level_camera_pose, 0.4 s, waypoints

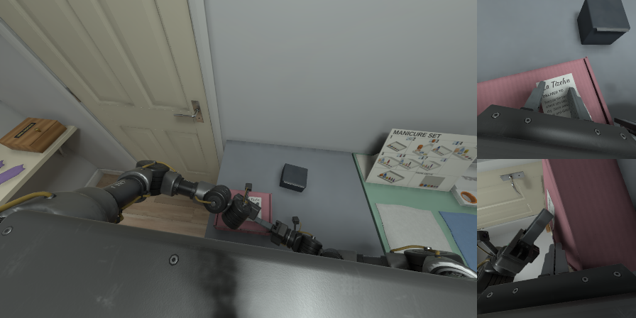R 83 704 159, -83 21 51, 18 98 -11, 0. L 60 704 242, 33 82 48, 83 0 -56, 44. Base. Head 8 56. Camera 801, 0 83 56, 100 0 0
R521676290417521551518598489000 L515676310533582548583500444044 B500500500 E500500

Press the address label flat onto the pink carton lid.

hold
